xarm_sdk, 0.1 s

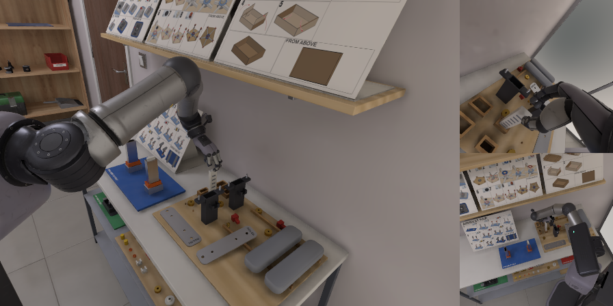R 488 -344 175, 11 -10 -99, -67 -75 0, 27, tips 12 19 105, 20 59 105, 5 59 105, -8 34 55. Base. Camera -299 -484 655, 88 9 -47, 13 -99 5
arm.set_servo_cartesian([488.3, -343.6, 175.3, 179.9, -8.3, -41.8])
arm.set_gripper_position(285)
arm.move_thumb(12.3, 19.4, 104.8)
arm.move_index(20.1, 59.1, 105.3)
arm.move_middle(5.0, 58.9, 105.5)
arm.move_ring(-8.4, 33.6, 55.2)
base.move(0.0, 0.0, 0.0)

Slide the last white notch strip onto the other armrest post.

arm.set_servo_cartesian([488.3, -343.4, 159.3, 179.9, -8.3, -42.7])
arm.set_gripper_position(191)
arm.move_thumb(12.3, 25.4, 104.8)
arm.move_index(20.2, 54.1, 105.3)
arm.move_middle(5.0, 53.9, 105.5)
arm.move_ring(-8.4, 33.6, 55.3)
